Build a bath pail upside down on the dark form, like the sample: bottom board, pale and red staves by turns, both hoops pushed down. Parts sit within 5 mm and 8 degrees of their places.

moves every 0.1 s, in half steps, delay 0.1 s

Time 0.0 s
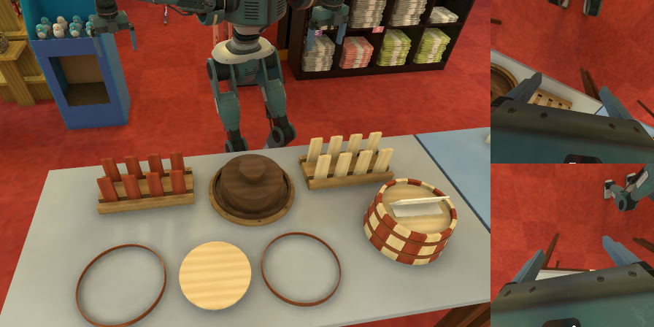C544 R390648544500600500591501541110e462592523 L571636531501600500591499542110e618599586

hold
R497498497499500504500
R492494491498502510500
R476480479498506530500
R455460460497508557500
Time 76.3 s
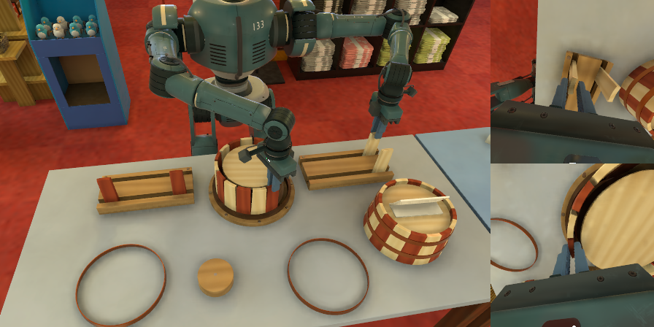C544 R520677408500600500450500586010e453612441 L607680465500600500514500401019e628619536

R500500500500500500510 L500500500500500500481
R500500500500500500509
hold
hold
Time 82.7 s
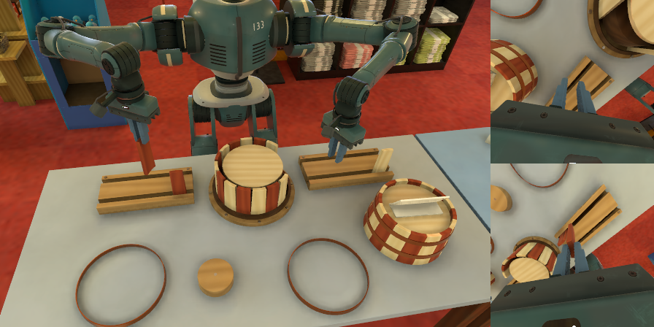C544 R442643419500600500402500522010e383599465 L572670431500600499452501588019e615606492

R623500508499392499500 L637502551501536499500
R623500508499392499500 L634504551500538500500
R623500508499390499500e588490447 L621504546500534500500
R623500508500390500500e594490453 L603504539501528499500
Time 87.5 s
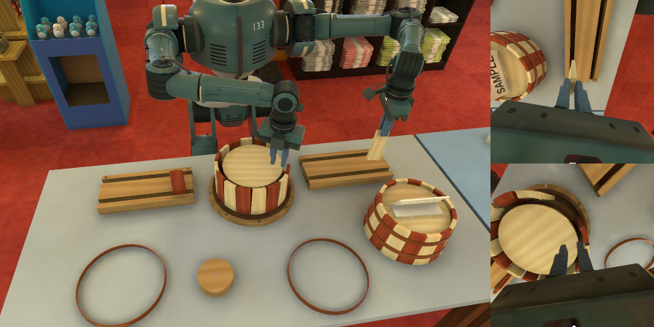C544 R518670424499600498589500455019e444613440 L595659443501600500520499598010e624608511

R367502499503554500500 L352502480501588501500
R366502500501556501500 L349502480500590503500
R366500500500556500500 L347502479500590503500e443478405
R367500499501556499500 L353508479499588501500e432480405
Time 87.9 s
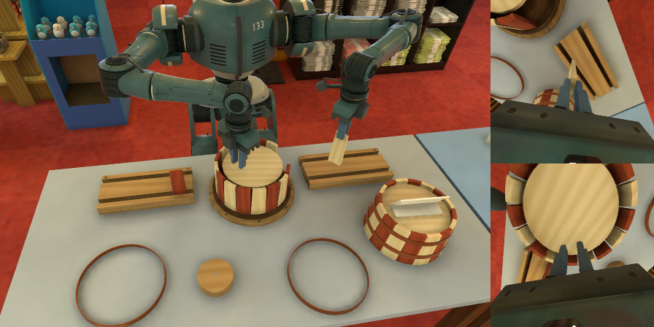C544 R489670424500600499563499423019e416612443 L562660439501600501577499564010e614603492

R366502497503558500500 L367528482499578501500e430496412
R368502497503556500500 L390548485501566501500e437514424
R381502499501550501500 L428548489501544501500
R401502499501542501500 L463538494499522501500
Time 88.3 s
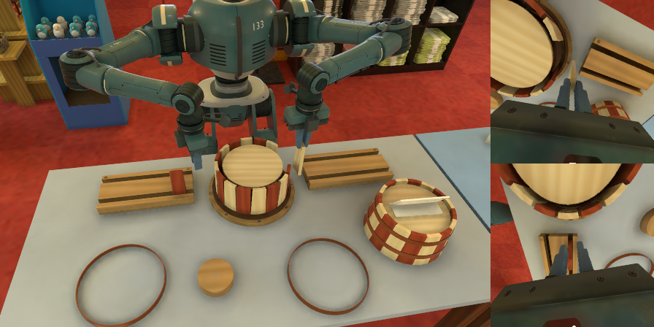C544 R461670424500600500527500404019e392613455 L538668436501600501598499520010e600604475

R436500501500526500500 L487522498
R469500500500514500500
R487500498 L501500499500500500500
hold
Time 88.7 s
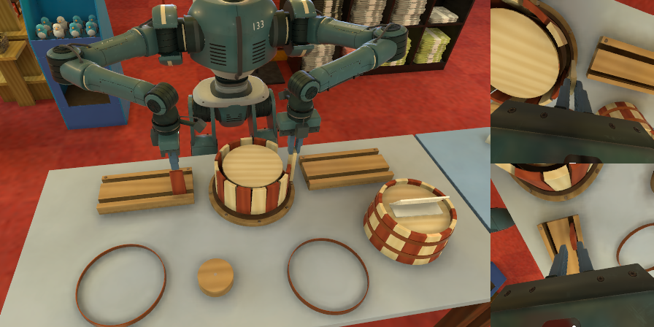C544 R452670424501600500513500401019e385614460 L537670436500600500599500517010e599606474

hold
hold
R501502499 L494504500
R501506499 L489508497500502500500
R499516499500498503500 L483512494500504500500
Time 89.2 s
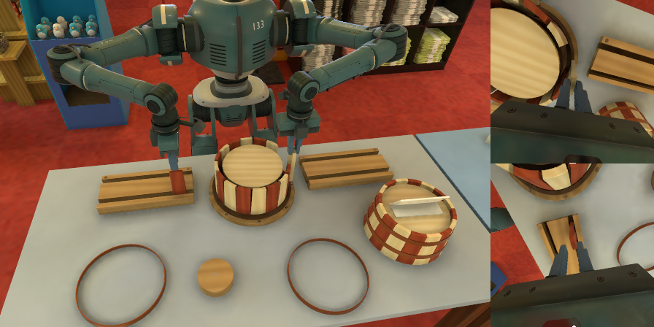C544 R452671424500600500514500401019e385614460 L536671435500600500599500517010e599606474

R499524499 L480514494500504500500
R499530499 L487520496
R500530500 L497524497499502501500
R500522500 L503522497499504501500
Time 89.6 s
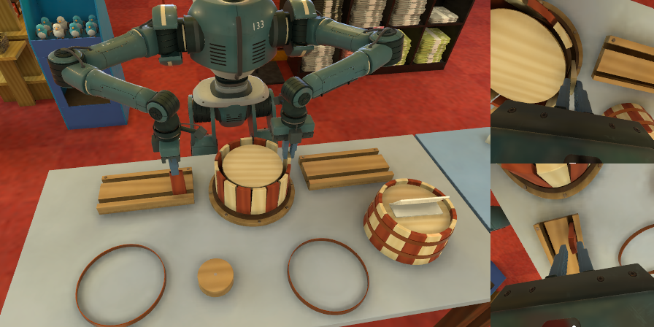C544 R452677423499600500514500401019e385616459 L533675434500600500599500514010e596608471

R500514500 L501518499
R500506500
L500502500
hold
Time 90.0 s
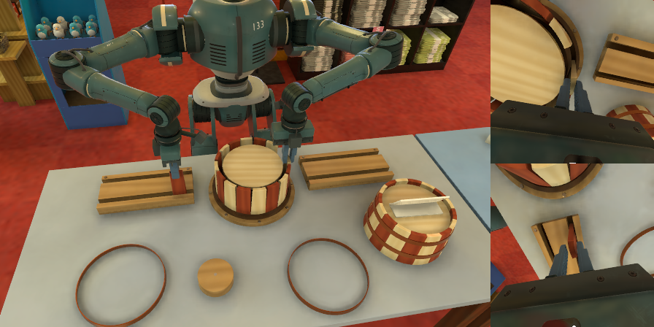C544 R452679424499600500514500401019e385617459 L533678434500600500599500512010e597610471

R500500500500500500481 L500500500500500500510
L500500500500500500509
hold
hold
hold
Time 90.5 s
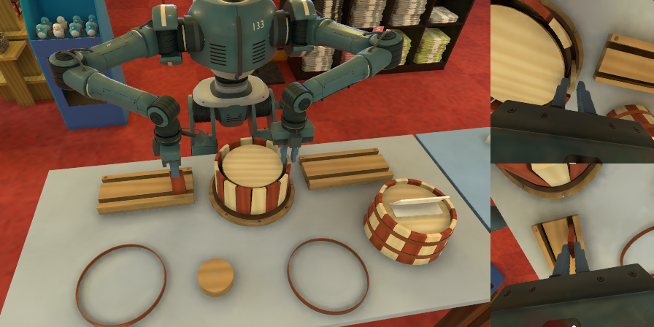C544 R452679424499600500514500401010e385617459 L533678434500600500599500512019e597610471

hold
hold
hold
R500498500 L500496500
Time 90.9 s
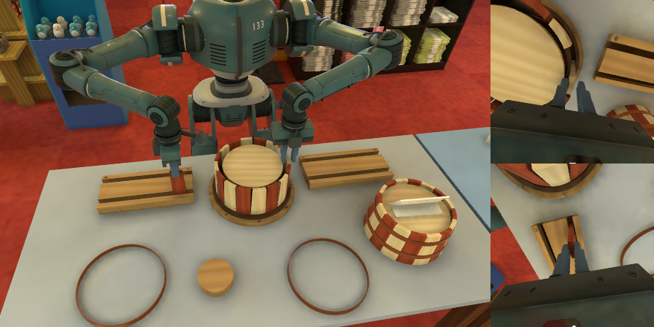C544 R452679423499600500514500401010e385617459 L533678434500600500599500512019e597610471

R500484500 L500482500
R503462500 L500462500
R506422500500502500500e506462500 L503438500500498500500
R514386503500506500500 L511424500501492499500e504462513
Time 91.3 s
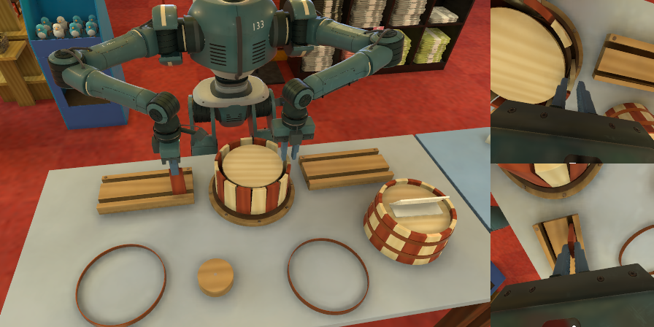C544 R452673424499600500514500401010e386613459 L533672434500600500599500513019e597606472

R544370513500516500500 L534440500500474500500e518466524
R576378523500530500500 L561468499500452500500
R613416532500546500500 L591490498500432500500
R637454539500556500500 L612498497500416500500
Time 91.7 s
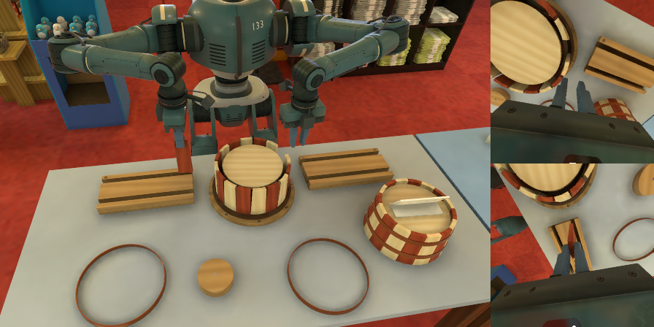C544 R464647427499600499497499400010e397600454 L543661434500600500593500538019e604602480

R648482542501562499500 L620500497500408500500
R651496542501564499500e629462466 L622500498500406500500
R651502542500564500500e636464479 L620500497500408500500
R650502544499562499500e640472491 L617498497500410500500
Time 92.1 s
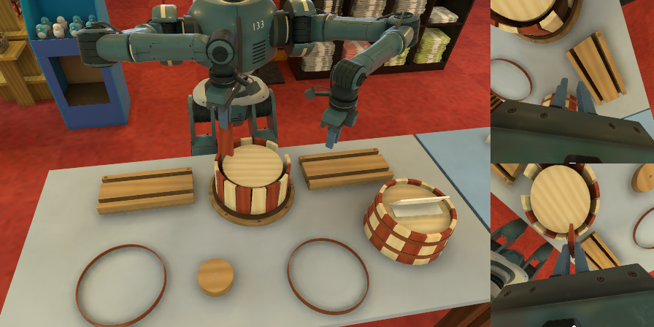C544 R496643436499600500453499412010e425592446 L568661433500600500547500588019e616604494

R647500541500562497500e636478504 L606500500501418499500
R638500538500558497500 L589500499501430499500
R607502529499546499500 L558500499500454500500
R575508519499532499500 L530498499500478500500
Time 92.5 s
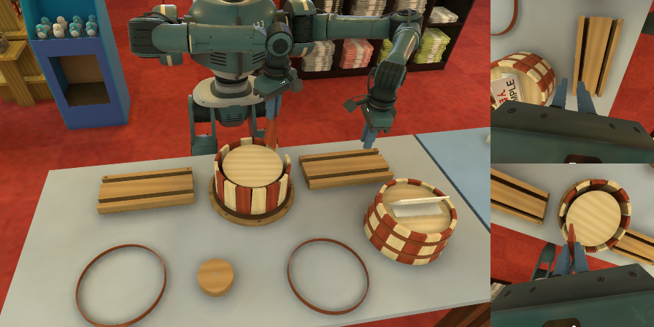C544 R526643445499600500420499440010e453588448 L590661433500600500492500600019e620606501

R537534509500518497500 L510498499499492499500
R513566502
R501596499500502500500
R500608497
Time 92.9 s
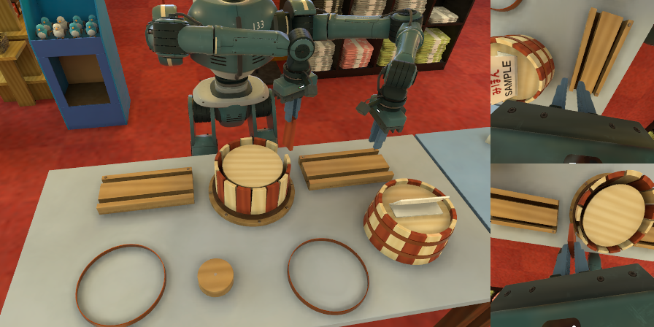C544 R533653447500600500414500449010e458594447 L592661433500600500486500599019e620607502

R500588500
R500552500
R499522501
R499508501
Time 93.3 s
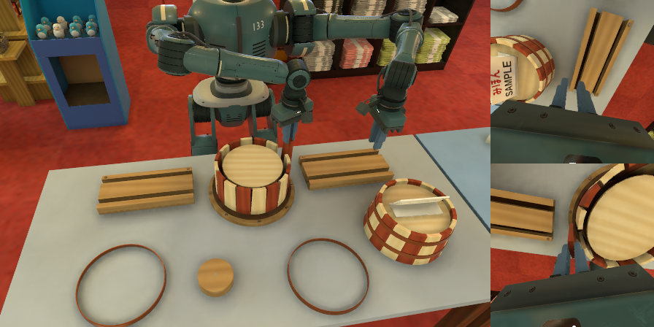C544 R533669447500600499414499449010e459600445 L592661433500600500486501599019e620606502

hold
hold
R492502494
R485508490501498501500
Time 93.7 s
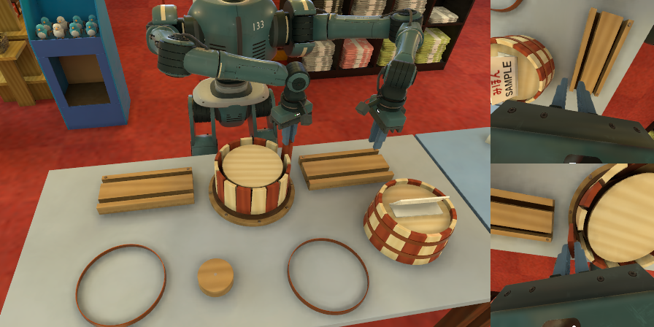C544 R533670447500600499414500449010e458600445 L592661433500600500486501599019e620606502

R482512487
R480516486503498500500
R486522491
R494526497
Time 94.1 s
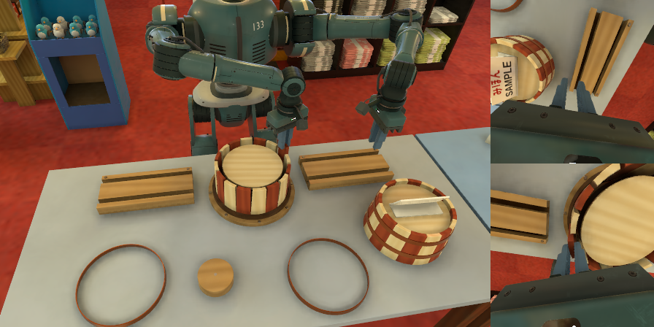C544 R529673444499600501414500448010e455603443 L592661433500600500486501599019e620607502

R501522501
R501516501
hold
R500504500500500500510
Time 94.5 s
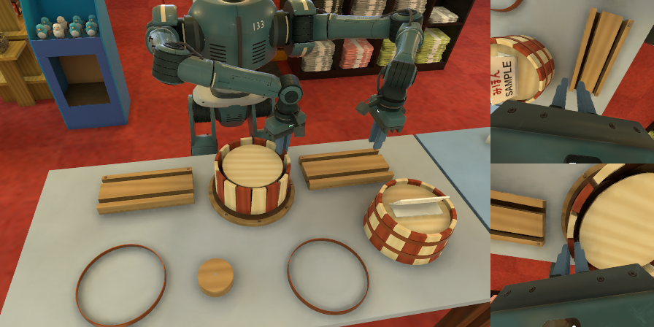C544 R529677444499600501414500448010e456604443 L592661433500600500486500599019e620606502

R500500500500500500509
hold
hold
R500500500
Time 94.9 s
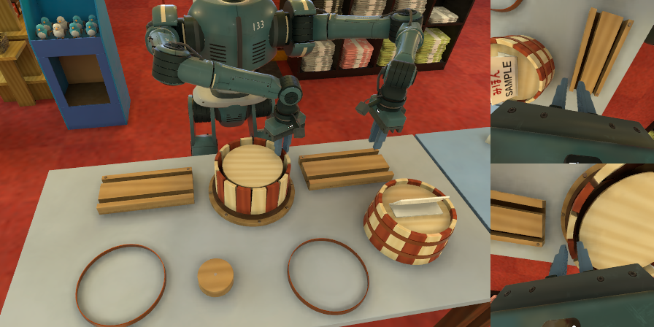C544 R529677444499600501414500448019e456604443 L592661433500600500486500599019e620607502

hold
hold
R500484500
R500462500
R497436500500498500500
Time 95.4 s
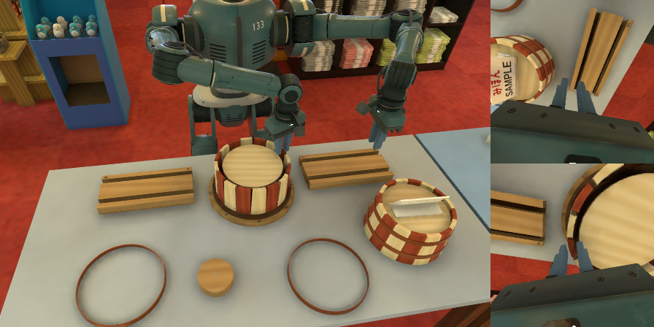C544 R529674444499600501414500448019e455603443 L592661433500600500486500599019e620606502

R490424496500494500500
R466442483500480500500
R437472470500466500500
R407492454500450500500
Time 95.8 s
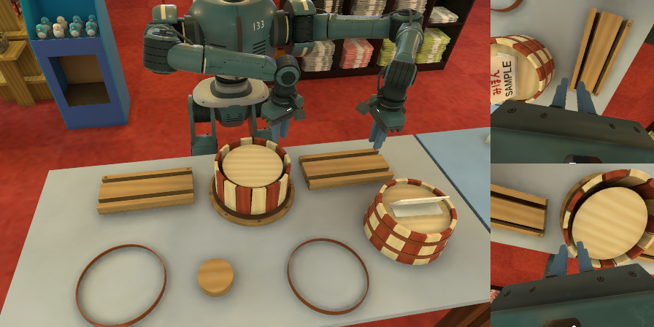C544 R522662441499600501423500437019e447597443 L592661433500600500486501599019e620607502

R387498445499438499500
R379500442499432499500e385510500
R377500441499430501500e390510510
R379500442499432501500e397514517
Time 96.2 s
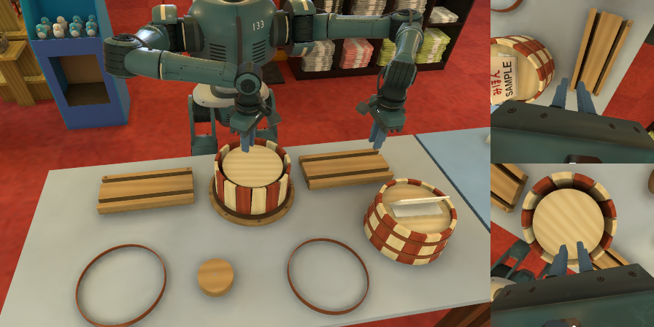C544 R496661428500600500462500408019e422600443 L592661433500600500486501599019e620606502

R380502444500432500500
R390502448500438500500
R408502455500448500500
R441500471500466500500
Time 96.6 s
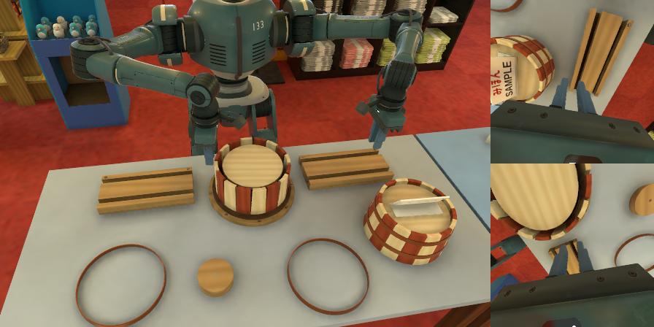C544 R475662418500600500501500400019e407603448 L592661433500600500486501599019e620607502

R472500486500482500500
R490500493
R497500497499498501500
hold
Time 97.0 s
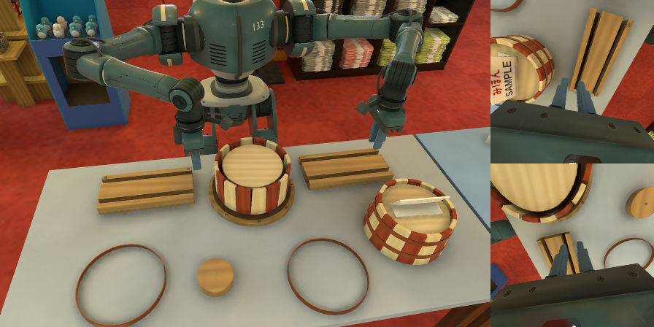C544 R469662415500600500514500401019e401605450 L592661433500600500486500599019e620607502

hold
hold
B503496500
B507490500
R499500499 B512483500
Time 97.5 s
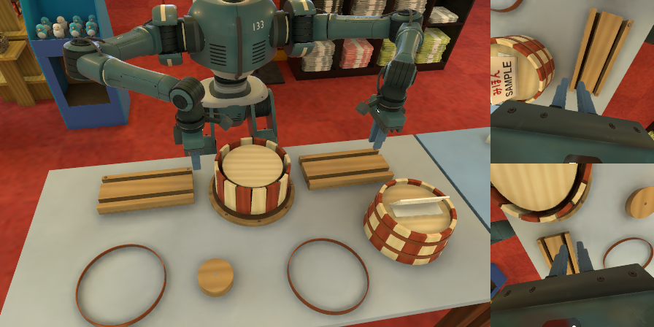C544 R468661415500600499514500401019e400605448 L591661432500600499486501599019e619607500

B515478500
B519473500
B521469499
B523466499
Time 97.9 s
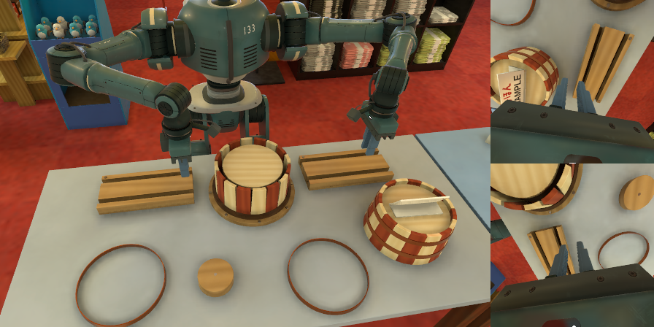C544 R459661406500600500514500401019e389605439 L582661423500600499486501599019e609607491

B523466500
B522467500
B521469500
B519473499
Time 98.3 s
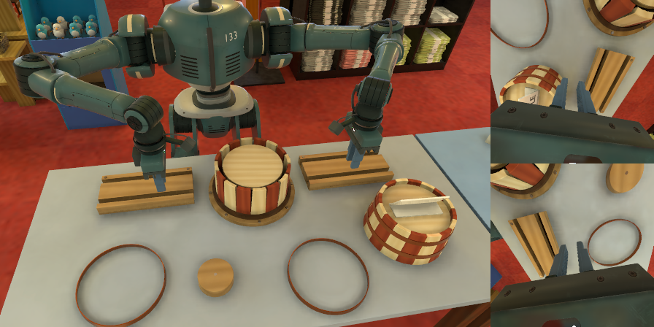C544 R445661394500600500514500401019e376605427 L569661411500600500486500599019e596607479

B516478499
B511483500
B507489500
hold
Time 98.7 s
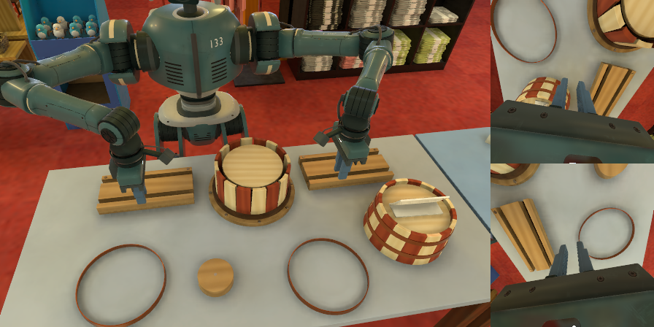C544 R437661386500600500514500401019e369605421 L560661403501600500486500599019e588607472

hold
hold
hold
hold
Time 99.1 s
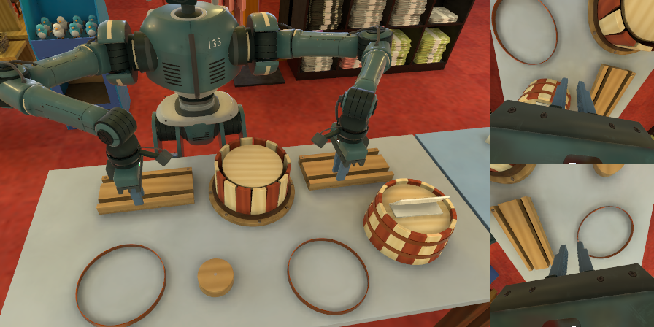C544 R437661386500600500514500401019e369605421 L560661403500600500486501599019e589607472

R494500494500500500540 L492500497500500500540
R487500487501498499540 L480500494500498500540
R466500469501496496540 L448500484500494503540
R447502451500496494540 L415500474499492504540
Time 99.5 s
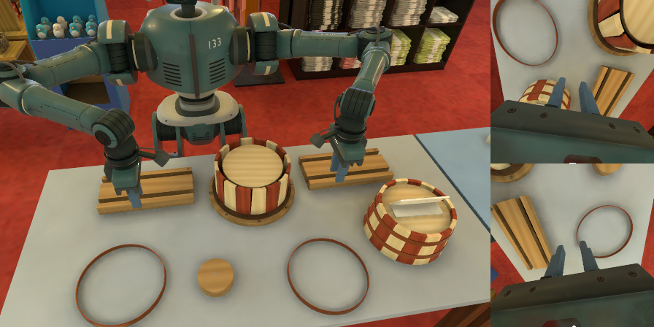C544 R435661384501600500515500401038e367606422 L557661402500600499485501599037e587606469

R428502436500494492500 L389502467500490506533
R420504427502492490500 L374500464500488506500e448484427
R416516423502492490500 L369500461499486507500e440480427
R416536423502492490500 L370500459499486507500
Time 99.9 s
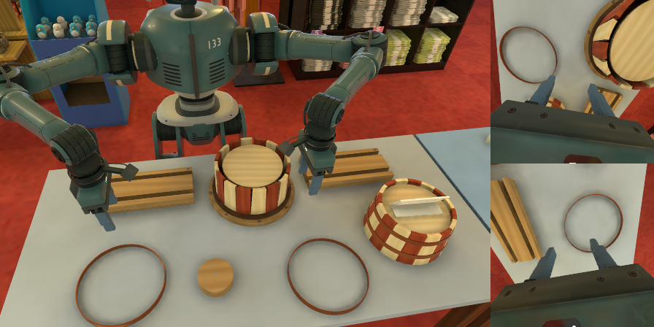C544 R419662370507600502520500402074e362610424 L532661395497600499477500597073e576603454

R416576423500492492500 L370502459499486507500
R420616424501492493500 L372502461497488506500
R430630434501494493500 L374500464497488506500
R440624444500496494500 L379500465499488507500
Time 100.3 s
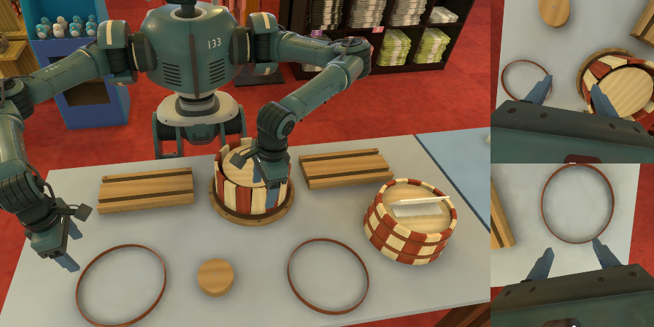C544 R401681354514599505525501403074e367622421 L504661386493600497467500595074e558602439

R458594463500496497500 L377514464499488507500
R479558479 L374536461497488506500
R493528490 L372578461497486506500e387538457
L373618459497486506500
